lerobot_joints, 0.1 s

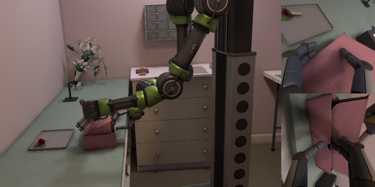R joints -42 -7 102 -14 -80 36, 489 13 73, 86 7 -50, 50 9 86, 17, tips 0 -18 145, 12 17 146, -12 15 146. L joints -3 23 60 70 -93 32, 637 1 95, 39 -64 -66, -69 -68 25, 58, tips 0 38 146, 12 -37 147, -12 -37 147. Torso joints 652. Base. Camera 552 1369 614, -14 -95 -27, -99 16 -5
{"right_j1.pos": -41.9, "right_j2.pos": -7.1, "right_j3.pos": 101.6, "right_j4.pos": -13.6, "right_j5.pos": -79.5, "right_j6.pos": 36.3, "right_grip.pos": 14, "right_thumb_x.pos": 0.0, "right_thumb_y.pos": -18.4, "right_thumb_z.pos": 145.4, "right_index_x.pos": 11.5, "right_index_y.pos": 17.2, "right_index_z.pos": 146.5, "right_middle_x.pos": -11.5, "right_middle_y.pos": 15.0, "right_middle_z.pos": 146.0, "left_j1.pos": -3.1, "left_j2.pos": 23.0, "left_j3.pos": 60.1, "left_j4.pos": 69.6, "left_j5.pos": -92.8, "left_j6.pos": 32.4, "left_grip.pos": 46, "left_thumb_x.pos": 0.0, "left_thumb_y.pos": 38.5, "left_thumb_z.pos": 145.7, "left_index_x.pos": 11.5, "left_index_y.pos": -36.6, "left_index_z.pos": 146.6, "left_middle_x.pos": -11.5, "left_middle_y.pos": -36.8, "left_middle_z.pos": 146.5, "t1.pos": 652.4, "forward.pos": 0.0, "left.pos": 0.0, "turn_left.pos": 0.0}

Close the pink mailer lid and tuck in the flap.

{"right_j1.pos": -41.7, "right_j2.pos": -7.0, "right_j3.pos": 101.5, "right_j4.pos": -13.5, "right_j5.pos": -79.5, "right_j6.pos": 35.9, "right_grip.pos": 16, "right_thumb_x.pos": 0.0, "right_thumb_y.pos": -17.9, "right_thumb_z.pos": 145.1, "right_index_x.pos": 11.5, "right_index_y.pos": 17.7, "right_index_z.pos": 147.1, "right_middle_x.pos": -11.5, "right_middle_y.pos": 21.6, "right_middle_z.pos": 148.0, "left_j1.pos": -3.4, "left_j2.pos": 20.7, "left_j3.pos": 62.3, "left_j4.pos": 68.4, "left_j5.pos": -91.0, "left_j6.pos": 28.2, "left_grip.pos": 49, "left_thumb_x.pos": 0.0, "left_thumb_y.pos": 42.4, "left_thumb_z.pos": 146.2, "left_index_x.pos": 11.5, "left_index_y.pos": -36.7, "left_index_z.pos": 146.6, "left_middle_x.pos": -11.5, "left_middle_y.pos": -37.2, "left_middle_z.pos": 146.1, "t1.pos": 652.3, "forward.pos": 0.1, "left.pos": -0.2, "turn_left.pos": 0.0}
